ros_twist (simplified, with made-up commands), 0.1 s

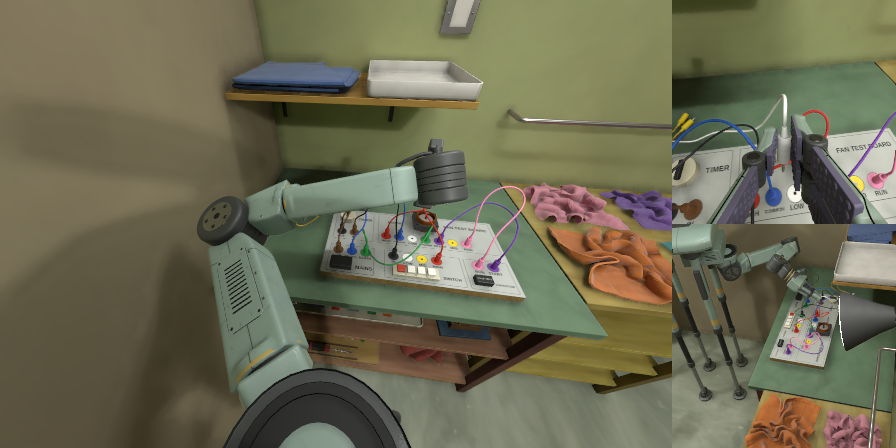R 664 -308 196, 72 -38 -58, -46 -89 1, 13. Base. Camera 237 -15 514, 72 -13 -69, -18 -98 0

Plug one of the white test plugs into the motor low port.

twist: {linear: {x: -0.013, y: -0.045, z: 0.003}, angular: {x: 0.00, y: 0.00, z: 0.00}}
gripper: {position: 0.011}
cmd_vel: {linear: {x: 0.000, y: 0.000}, angular: {z: 0.00}}
